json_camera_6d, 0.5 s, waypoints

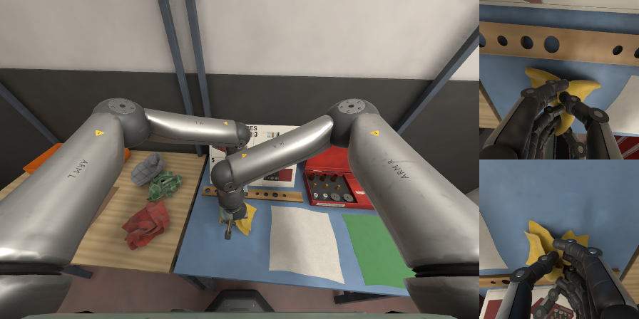R -21 225 623, 2 56 83, -100 -5 5, 1, tips 0 -9 145, 23 -1 144, 0 10 148, -23 1 146. L -17 163 679, -2 83 56, 100 6 -5, 0, tips 0 9 144, 23 6 144, 0 -9 148, -23 4 144. Base. Head 0 45. Camera 669, 0 -70 -71
{"right": {"position": [-0.021, 0.225, 0.623], "rotation": [-0.066, 0.824, -0.562, -0.998, -0.046, 0.050], "gripper": 0.001, "thumb": [0.000, -0.009, 0.145], "index": [0.023, -0.001, 0.144], "middle": [0.000, 0.010, 0.148], "ring": [-0.023, 0.001, 0.146]}, "left": {"position": [-0.017, 0.163, 0.679], "rotation": [0.079, -0.558, 0.826, 0.997, 0.061, -0.053], "gripper": 0.000, "thumb": [0.000, 0.009, 0.144], "index": [0.023, 0.006, 0.144], "middle": [0.000, -0.009, 0.148], "ring": [-0.023, 0.004, 0.144]}, "base": [0.000, 0.000, 0.000], "head": [0.000, 0.785]}

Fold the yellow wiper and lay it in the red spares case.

{"right": {"position": [-0.021, 0.224, 0.622], "rotation": [-0.069, 0.828, -0.556, -0.998, -0.048, 0.051], "gripper": 0.000, "thumb": [0.000, 0.003, 0.139], "index": [0.023, -0.001, 0.145], "middle": [0.000, -0.001, 0.144], "ring": [-0.023, -0.004, 0.144]}, "left": {"position": [-0.017, 0.163, 0.679], "rotation": [0.072, -0.563, 0.824, 0.997, 0.057, -0.048], "gripper": 0.000, "thumb": [0.000, -0.001, 0.140], "index": [0.023, 0.006, 0.144], "middle": [0.000, 0.001, 0.144], "ring": [-0.023, 0.004, 0.144]}, "base": [0.000, 0.000, 0.000], "head": [0.000, 0.785]}
